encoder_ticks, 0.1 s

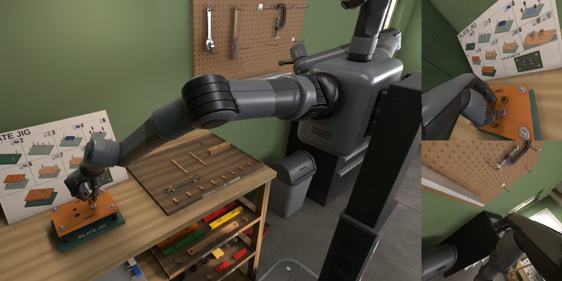R joints 47 104 -59 133 44 -98 105, 475 -469 302, -5 -36 -93, 49 -82 29, 96, tips 17 -13 122, 29 106 123, 6 107 125, -18 107 121. L joints 48 101 -90 86 77 -17 49, 498 677 126, 1 -3 -100, -86 -51 0, 14, tips 17 -31 123, 25 -62 124, 6 -60 124, -13 -42 57. Torso joints 789. Base. Camera -226 828 687, 64 -59 -49, -67 -74 1
2582,3232,1373,3561,2547,934,3243,96,17,-13,122,29,106,123,6,107,125,-18,107,121,2596,3199,1029,3026,2920,1850,2603,14,17,-31,123,25,-62,124,6,-60,124,-13,-42,57,789,0,0,2048

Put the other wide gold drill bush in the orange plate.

2583,3233,1374,3561,2549,933,3242,96,17,-13,122,29,106,124,6,107,125,-18,107,121,2647,3154,987,2917,3068,1832,2466,1,18,-41,120,25,-56,123,6,-54,122,-13,-41,57,788,0,0,2048
